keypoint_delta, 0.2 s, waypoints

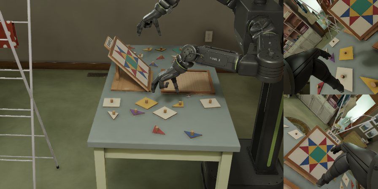R 38 550 1608, 0 100 0, -100 0 4, 81, tips 13 -11 103, 20 89 104, 5 90 105, -9 33 56, -18 32 50. L 102 690 1297, 0 100 2, 100 0 -9, 81, tips 13 11 103, 20 -89 104, 5 -90 105, -8 -33 55, -18 -32 50. Base. Camera 797, 0 48 88, 100 0 0

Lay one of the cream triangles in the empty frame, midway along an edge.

R500500500t500500500i500500500m500500500r500500500l500500500 L501504490500501500500501492t500500500i500500500m500500500r500500500l500500500 B500500500
